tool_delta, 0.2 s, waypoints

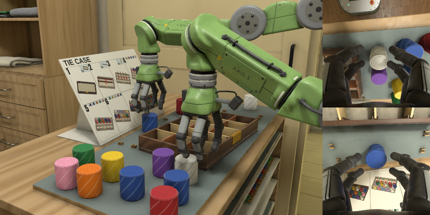R -40 288 1020, 0 100 0, -60 0 -80, 57, tips 19 -36 147, 18 36 147, -18 36 147, -18 -36 147. L 90 287 662, 0 100 0, -60 0 -80, 49, tips 18 32 146, 18 -33 146, -18 -33 146, -18 32 146. Base. Camera 386, 0 27 96, 100 0 0

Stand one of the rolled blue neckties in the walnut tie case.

R501499515500500500501t500500500i500501500m500500500r500500500 L500500500500500500501t500500500i500500500m500500500r500500500 B500500500
